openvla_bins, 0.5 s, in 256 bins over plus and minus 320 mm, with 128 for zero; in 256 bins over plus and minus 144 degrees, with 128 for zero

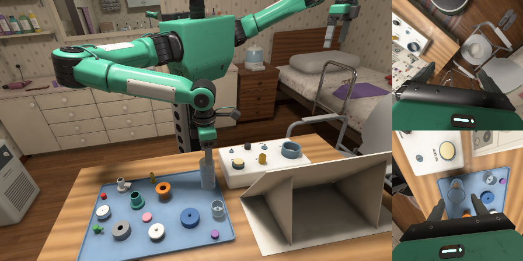R 34 78 670, 8 84 53, 15 52 -84, 66. L 518 -333 764, 8 84 53, 78 -38 49, 110. Base. Camera 579, -8 -84 -53

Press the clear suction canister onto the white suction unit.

128 130 130 128 128 128 153 128 128 128 128 128 128 255 128 128 128
